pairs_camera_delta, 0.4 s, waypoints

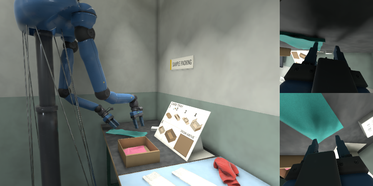R -2 261 1323, 25 97 -5, 72 -15 67, 54. L -206 289 1469, 73 67 -8, 28 -19 94, 50. Base. Camera 462, -1 -100 -10

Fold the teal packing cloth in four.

R: position x=-25 y=-6 z=-11 rotation rx=+5.0 ry=+19.2 rz=+4.8 | L: position x=+2 y=+2 z=+19 rotation rx=+0.3 ry=+0.0 rz=-0.4 | base forward=+0 left=+0 turn_left=+0.0
